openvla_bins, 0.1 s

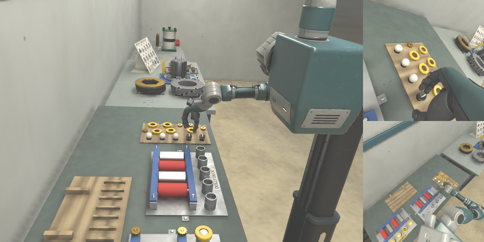R 42 29 1331, -5 91 42, -60 -36 71, 40, tips 15 20 124, 23 74 125, 7 74 125, -10 40 66, -22 40 59. Base. Camera 693, 5 -90 -42

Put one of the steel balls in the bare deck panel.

128 127 144 127 140 133 104 128 128 128 128 128 128 128 128 128 128 128 128 128 128 128 128 128 128
